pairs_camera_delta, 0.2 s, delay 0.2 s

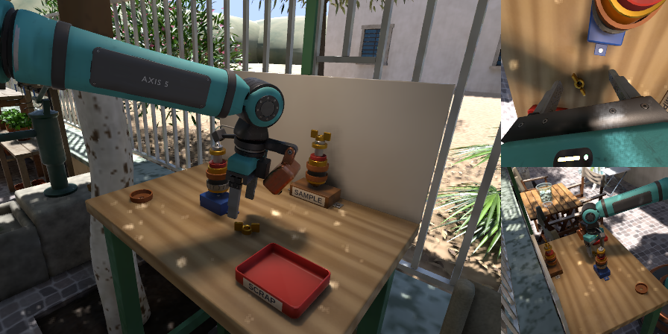R -19 79 657, -14 91 40, 37 -32 87, 86. Camera 366, 2 -94 -35

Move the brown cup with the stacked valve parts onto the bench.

position x=-24 y=-44 z=+30 rotation rx=+5.5 ry=+9.2 rz=+14.6
